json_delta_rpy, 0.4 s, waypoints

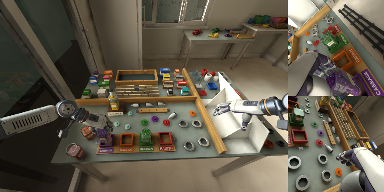R 401 -400 243, 0 0 -100, 71 71 0, 96, tips 15 -12 123, 21 106 124, 4 106 125, -13 107 122, -28 104 102. L 424 204 124, 0 0 -100, -1 100 0, 51, tips 15 -13 125, 21 -79 126, 3 -79 126, -13 -75 121, -27 -73 110. Base. Camera 131 -3 698, 70 -3 -72, -4 -100 0

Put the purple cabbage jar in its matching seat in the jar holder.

{"right": {"position": {"x": -0.5, "y": -0.2, "z": 0.0}, "thumb": {"thumb_x": -0.1, "thumb_y": 0.1, "thumb_z": 0.0}, "ring": {"ring_x": 0.0, "ring_y": -0.1, "ring_z": 0.0}}, "left": {"position": {"x": -0.8, "y": -0.5, "z": -15.8}, "rotation": {"roll": 0.0, "pitch": 0.0, "yaw": -1.6}, "grip": 0.37, "thumb": {"thumb_x": 2.0, "thumb_y": -34.5, "thumb_z": -8.5}, "index": {"index_x": 0.0, "index_y": 17.0, "index_z": -3.0}, "middle": {"middle_x": 1.1, "middle_y": 12.5, "middle_z": -3.0}, "ring": {"ring_x": 0.1, "ring_y": 3.8, "ring_z": -0.7}, "little": {"little_x": 0.1, "little_y": -0.7, "little_z": 0.0}}, "base": {"forward": 0.0, "left": 0.1, "turn_left": 0.0}}
